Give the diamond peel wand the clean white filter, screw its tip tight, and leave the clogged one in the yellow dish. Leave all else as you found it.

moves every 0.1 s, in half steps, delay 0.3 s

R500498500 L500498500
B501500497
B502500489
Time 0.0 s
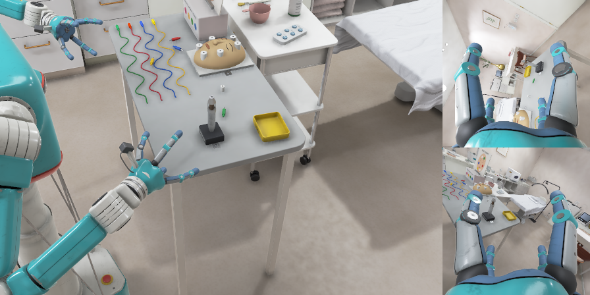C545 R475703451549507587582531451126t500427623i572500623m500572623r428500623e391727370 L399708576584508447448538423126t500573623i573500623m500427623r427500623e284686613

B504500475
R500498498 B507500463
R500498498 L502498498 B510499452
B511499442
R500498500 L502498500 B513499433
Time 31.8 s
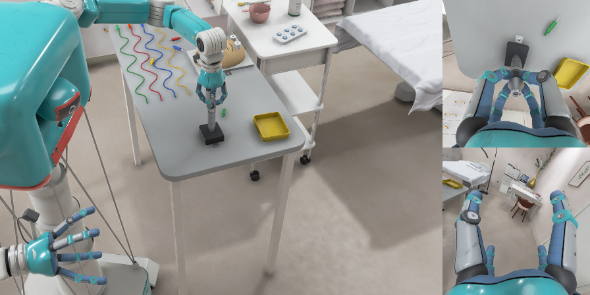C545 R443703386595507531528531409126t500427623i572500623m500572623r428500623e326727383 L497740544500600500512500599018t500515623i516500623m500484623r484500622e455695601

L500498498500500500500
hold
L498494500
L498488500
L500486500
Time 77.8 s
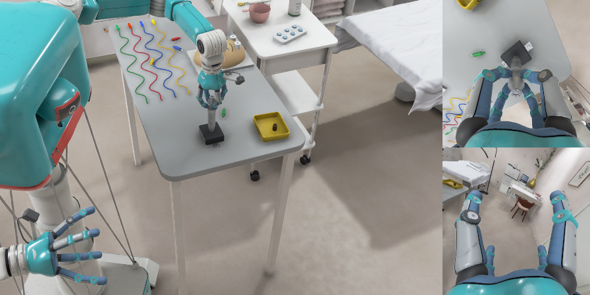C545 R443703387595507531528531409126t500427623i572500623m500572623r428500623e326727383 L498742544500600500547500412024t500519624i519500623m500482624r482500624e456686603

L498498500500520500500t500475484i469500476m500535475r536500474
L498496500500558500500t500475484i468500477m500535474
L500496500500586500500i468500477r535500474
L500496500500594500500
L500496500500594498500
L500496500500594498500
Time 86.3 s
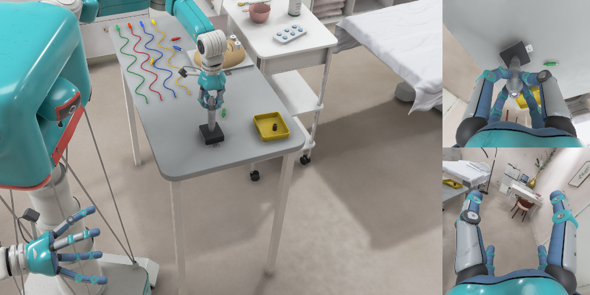C545 R443703387595507531528531409126t500427623i572500623m500572623r428500623e326727383 L498742544500600500437500578018t500514621i518500622m500482622r486500622e457680603

Lt500492496i485500493m500515493r513500493
Lt500501500i500500501m500499500r499500500
Lt500502500i501500500m500499500r498500500
L498496496t500503500i502500500m500498500r498500500
Lt500503499i503500499m500497499r498500499
Lt500513501i512500500m500488500r486500500
Lt500521501i520500500m500481500r475500499
Lt500520501i518500500m500482500r477500500
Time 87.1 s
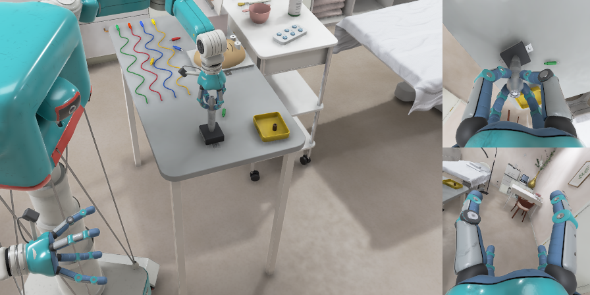C545 R443703387595507531528531409126t500427623i572500623m500572623r428500623e326727383 L498742544500600500439500579024t500517622i520500623m500479623r482500623e457680603

Li512500500r487500500
hold
Lm500498500
hold
hold
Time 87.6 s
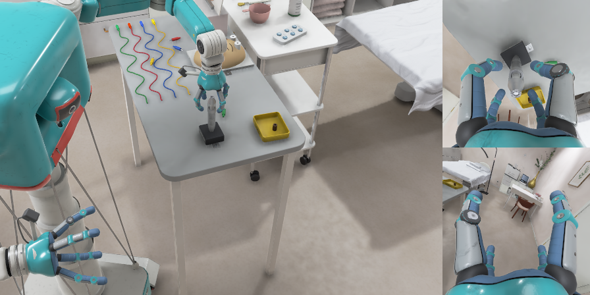C545 R443703387595507531528531409126t500427623i572500623m500572623r428500623e326727383 L498742544500600500439500579066t500540623i539500623m500460623r459500623e457680603

L498476500500492500500
L498450500500484500500
L492428502500476498500
L484422504498468498500
L474434504496464494500
L462454506496464490500
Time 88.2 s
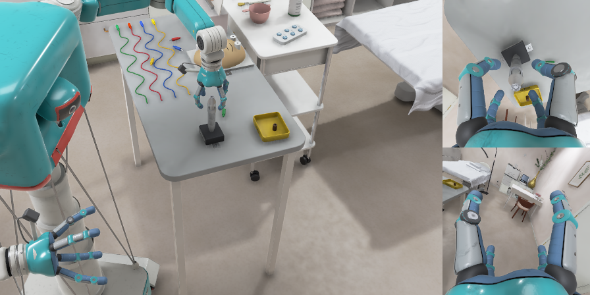C545 R443703387595507531528531409126t500427623i572500623m500572623r428500623e326727383 L498737544500600500435500576070t500541623i541500623m500458623r458500623e457678603

L456466506494466486500
L454470506494466486500
L454470506494466488500
L458474506494470490500
L466478506496476492500
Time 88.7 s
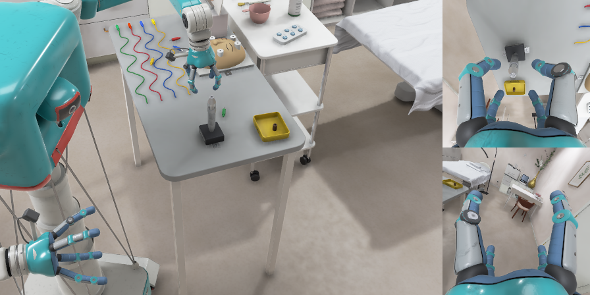C545 R443703387595507531528531409126t500427623i572500623m500572623r428500623e326727383 L490722545508600498415508552070t500541623i541500623m500458623r458500623e452670610

L476484504498484494500
L490490502498492498500
L498496500
L500498500500500500500
hold
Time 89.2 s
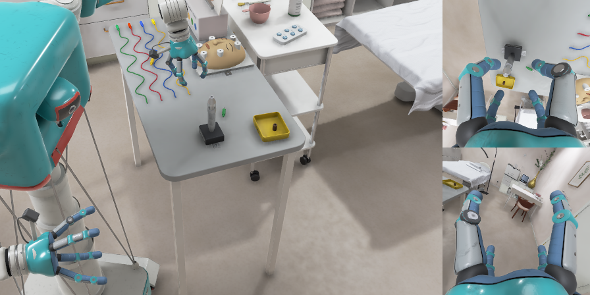C545 R443703387595507531528531409126t500427623i572500623m500572623r428500623e326727383 L480716546518598497406518529070t500541623i541500623m500458623r458500623e447666616

hold
hold
hold
hold
hold
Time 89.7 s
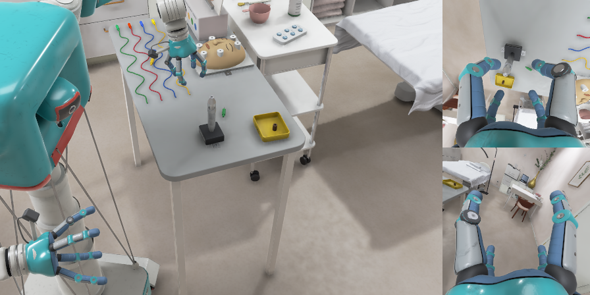C545 R443703387595507531528531409126t500427623i572500623m500572623r428500623e326727383 L480716546518598497406518528070t500541623i541500623m500458623r458500623e446666616

hold
hold
hold
hold
hold
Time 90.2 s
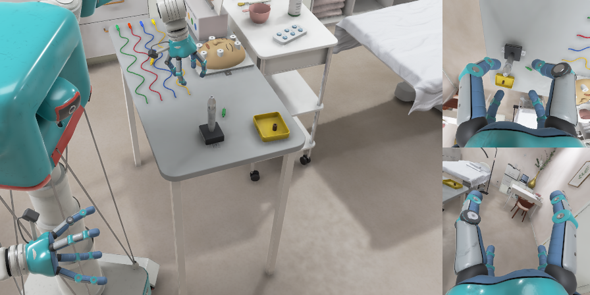C545 R443703387595507531528531409126t500427623i572500623m500572623r428500623e326727383 L480716546518598497406518528070t500541623i541500623m500458623r458500623e446666616

done
